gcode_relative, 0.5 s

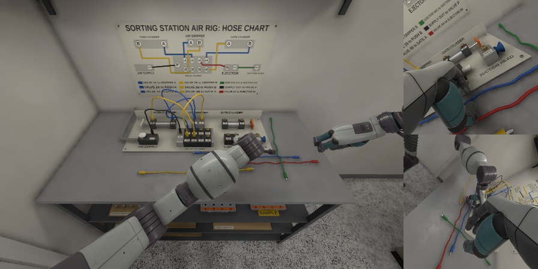R 521 -490 194, 36 -6 -93, 8 100 -3, 24, tips 22 36 153, 33 80 155, 9 80 155. L 626 -193 5, 5 0 -100, -100 -3 -5, 9, tips 24 -37 133, 26 -79 134, 9 -54 93. Base. Head 0 45. Camera 116 0 666, 71 0 -71, 0 -100 0

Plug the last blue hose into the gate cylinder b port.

T1 G91 G1 X0.0 Y0.0 Z0.0 A0.0 B0.0 C0.0 S24.4
T2 G91 G1 X1.7 Y-0.8 Z2.6 A-0.3 B-0.4 C0.1 S9.2
